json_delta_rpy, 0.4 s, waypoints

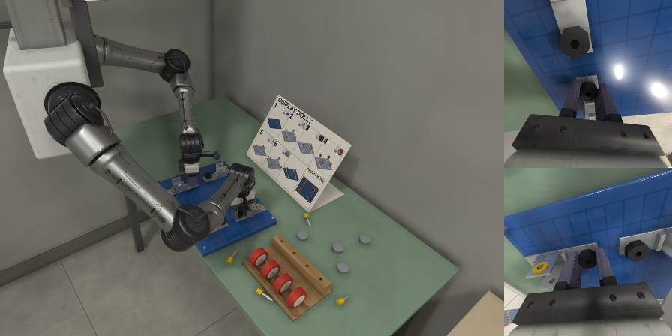R 485 -224 50, 0 1 -100, -99 -13 0, 27. L 373 -1 50, 0 0 -100, -19 -98 0, 27. Base. Camera 114 -1117 1052, 32 70 -63, 93 -37 6

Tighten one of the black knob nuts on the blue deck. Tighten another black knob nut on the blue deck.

{"right": {"position": {"x": 1.0, "y": -1.3, "z": -0.1}, "rotation": {"roll": 0.0, "pitch": 0.0, "yaw": -41.0}, "grip": 0.00}, "left": {"position": {"x": 0.0, "y": 0.0, "z": -0.1}, "rotation": {"roll": 0.0, "pitch": 0.0, "yaw": -40.5}, "grip": 0.00}, "base": {"forward": -0.2, "left": 0.0, "turn_left": 0.0}}
